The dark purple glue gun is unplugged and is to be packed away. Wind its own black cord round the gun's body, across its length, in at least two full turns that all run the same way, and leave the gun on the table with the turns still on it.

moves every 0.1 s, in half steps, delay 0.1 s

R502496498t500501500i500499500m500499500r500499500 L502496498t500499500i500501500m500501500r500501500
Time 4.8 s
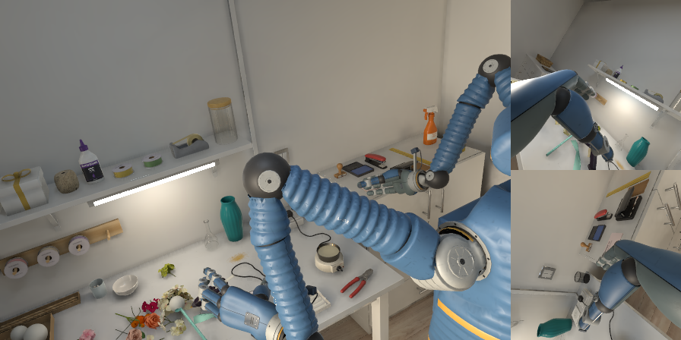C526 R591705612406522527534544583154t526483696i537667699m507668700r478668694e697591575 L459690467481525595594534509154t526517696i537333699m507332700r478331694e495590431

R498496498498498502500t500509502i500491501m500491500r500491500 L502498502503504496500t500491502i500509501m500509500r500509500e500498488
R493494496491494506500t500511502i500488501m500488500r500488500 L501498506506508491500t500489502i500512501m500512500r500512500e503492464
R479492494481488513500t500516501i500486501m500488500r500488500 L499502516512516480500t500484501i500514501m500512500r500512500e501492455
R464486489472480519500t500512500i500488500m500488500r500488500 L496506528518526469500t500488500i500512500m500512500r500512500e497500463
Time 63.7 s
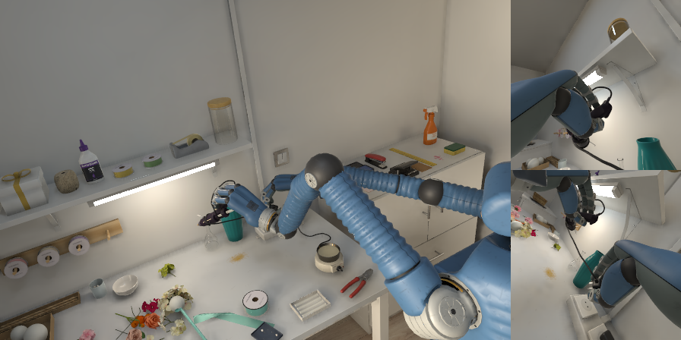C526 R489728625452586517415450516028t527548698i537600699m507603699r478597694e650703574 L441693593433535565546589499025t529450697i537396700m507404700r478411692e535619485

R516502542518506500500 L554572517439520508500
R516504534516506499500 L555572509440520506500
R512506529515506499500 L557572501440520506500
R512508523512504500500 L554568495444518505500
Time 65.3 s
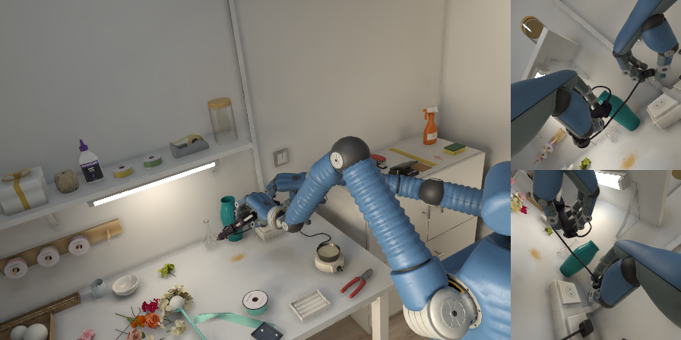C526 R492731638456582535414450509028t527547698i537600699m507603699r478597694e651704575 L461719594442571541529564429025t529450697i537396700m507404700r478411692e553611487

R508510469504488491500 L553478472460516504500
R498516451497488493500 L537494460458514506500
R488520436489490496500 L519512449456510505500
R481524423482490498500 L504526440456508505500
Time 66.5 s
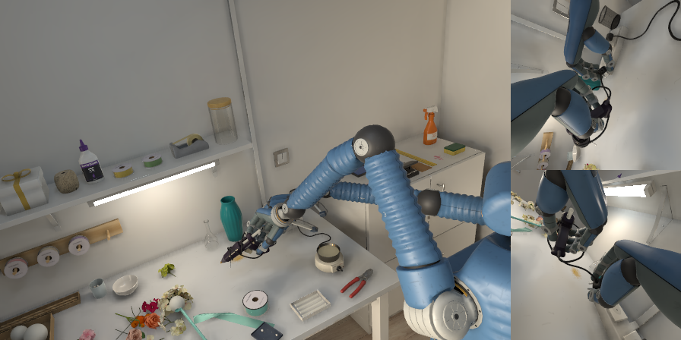C526 R482746603454588507412453506028t527547698i537600699m507603699r478597694e646712569 L469737564442581491515499401025t528450697i537396700m507403700r478410692e568603483

R482528417477494502500t499535488 L530576441471496492500
R487522432482496500500 L526562452477496491500
R493514452486496499500 L521542467485496495500
R499504473 L514520482491498496500
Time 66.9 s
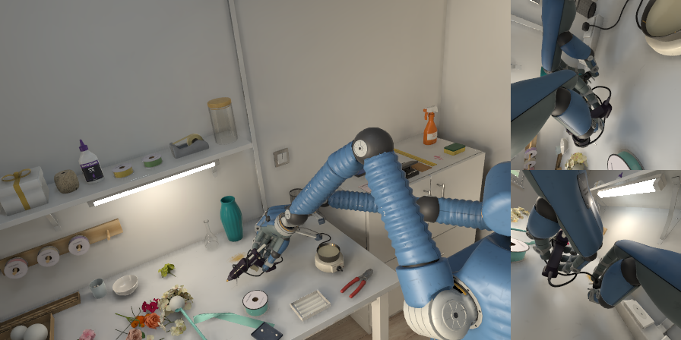C526 R478752588453588494412454508028t526547698i537600699m507603699r478597694e642717566 L474751554447581476516482403025t528450697i537396700m507403700r478410692e568608489

R503498486
hold
hold
hold
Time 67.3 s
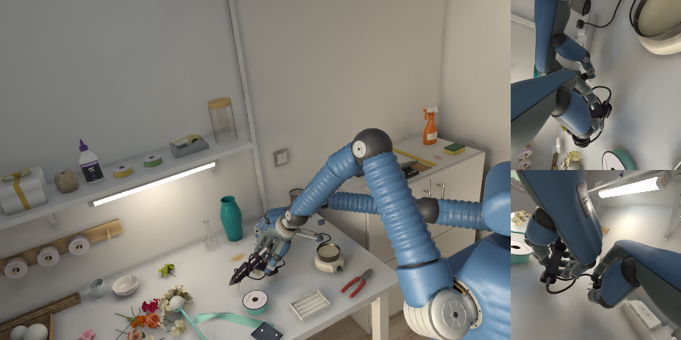C526 R478752587454588492411454508028t526547698i537600699m507603699r478597694e642717565 L474752553448582474516480403025t528450697i537396700m507403700r478410692e568608490

hold
hold
R505498497 L500490498
R505502497502500502500 L501484496
R505510495505500503500 L497474493
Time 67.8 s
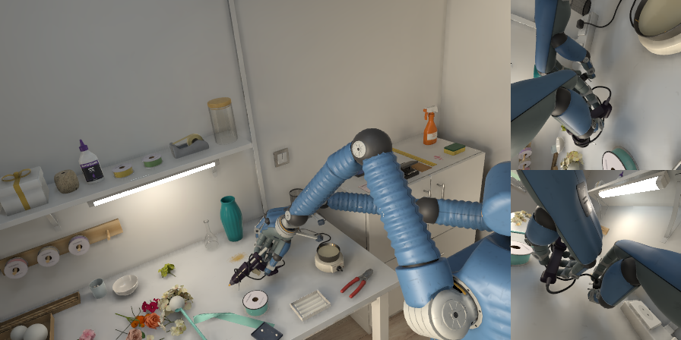C526 R478752587454588492411454508028t526547698i537600699m507603699r478597694e642717565 L474752553448582474516480403025t528450697i537396700m507403700r478410692e568608490

R507518493507500504500 L497464493
R508522491509500504500 L495458493
R507524493509500504500 L494456491
R507520493511498504500 L492464490
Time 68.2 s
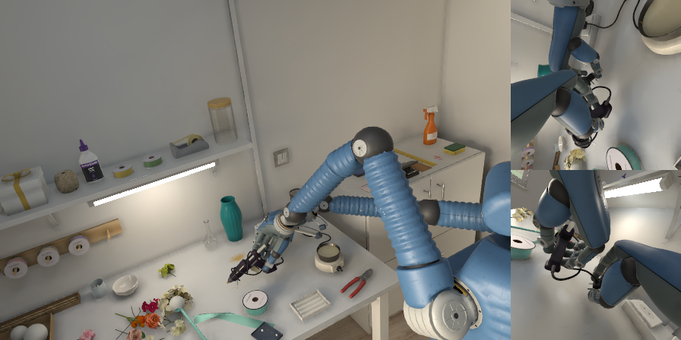C526 R478756586452587497413452506028t526547698i537600699m507603699r478597694e644721566 L473746552448582474516480403025t528450697i537396700m507403700r478410692e568605485

R508518489511498504500 L488476489
R509510487509498504500 L484494491
R509504487509498504500 L482506490499500504500
R508500489507498504500 L485510493
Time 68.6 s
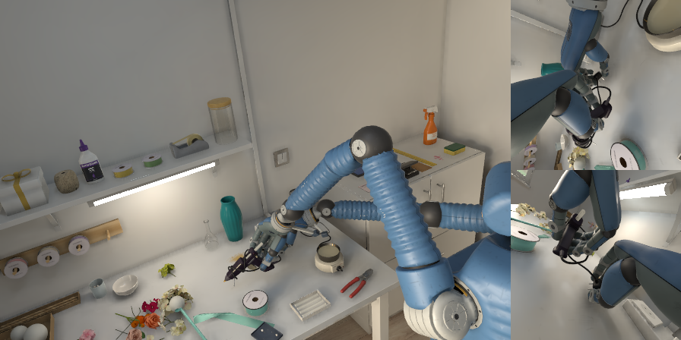C526 R478759585449586502414449502028t526547698i537600699m507603699r478597694e647724567 L470745550448582474516480403025t528450697i537396700m507403700r478410692e565604483

L491508494
hold
L499498496
hold
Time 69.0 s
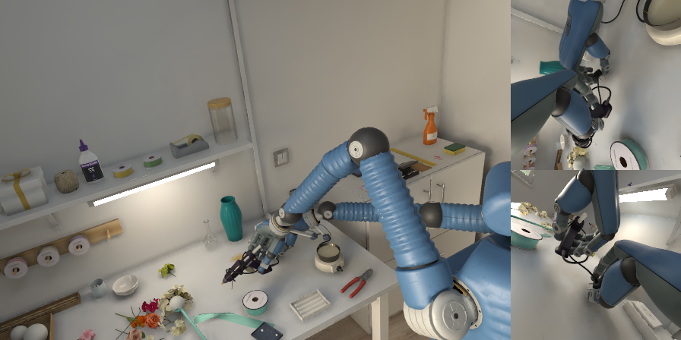C526 R479760585449586503414449501028t526547698i537600699m507603699r478597694e647725567 L469747550447581474516480403025t528450697i537396700m507403700r478410692e565605484

R505494497
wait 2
R508494500502500500500 L510498500500502502500
R512494502504500501500t501535488i500478493e499510494 L518504500500504502500
R518492510508498502500 L535514499497510504500
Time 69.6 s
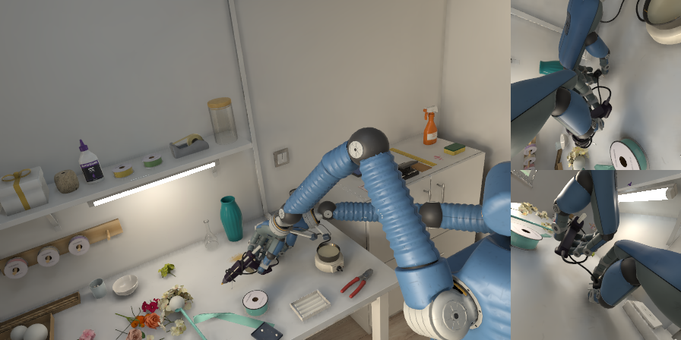C526 R479760585449586504414449500028t526547698i537600699m507603699r478597694e648725568 L469747549447581475515480403025t528450697i537396700m507403700r478410692e565605484

R524492513512498502500 L547522497499514506500
R527492518514498501500 L556530497497518505500
R527494518514498501500 L558532497499518506500
R524496515512496500500 L551534498497516504500
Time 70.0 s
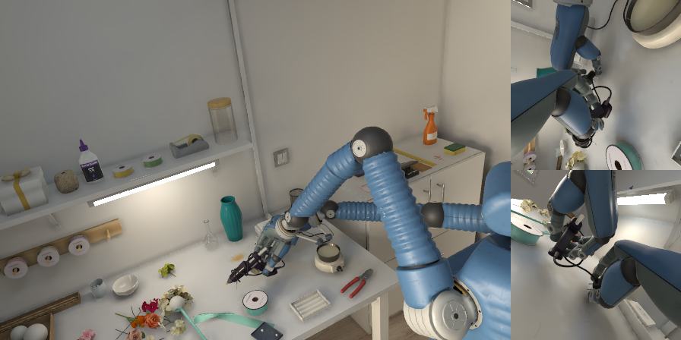C526 R482759588448585509415448496028t527547698i537600700m507603699r478596694e652727570 L476751550443580479508480402025t528450697i537396700m507403700r478410692e569606487

R522498515510496500500 L545532499497512504500
R518498510508498500500 L537530499498510502500
R515498507506498501500 L531526498498508502500
R513496505504500501500 L521522498500506502500
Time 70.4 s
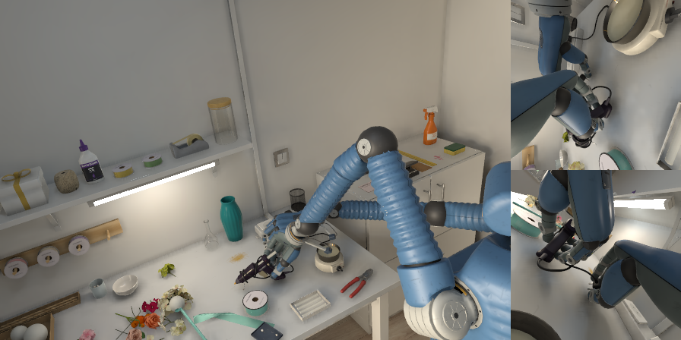C526 R485759591448584514415448492028t526547698i537600700m507603699r478597694e654727572 L483757550440578483501479402025t528450697i537396700m507403700r478410692e572608490

L515518497
R508496500 L508512500
L506506499
R504496499
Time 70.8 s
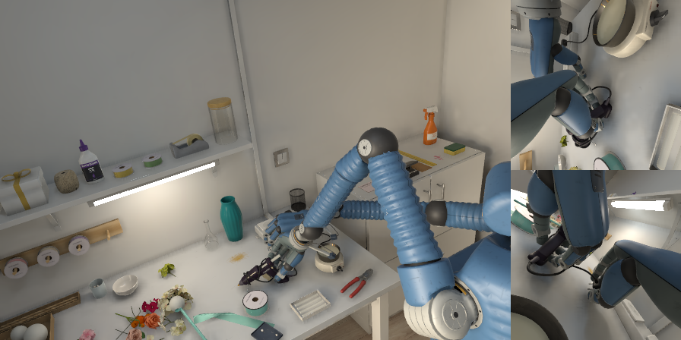C526 R486759592447584515415448491028t526547698i537600700m507603699r478597694e655728572 L485761550439578484499479402025t528450697i537396700m507403700r478410692e573610492

hold
R502496498502500500500
L502500498498502500500
hold
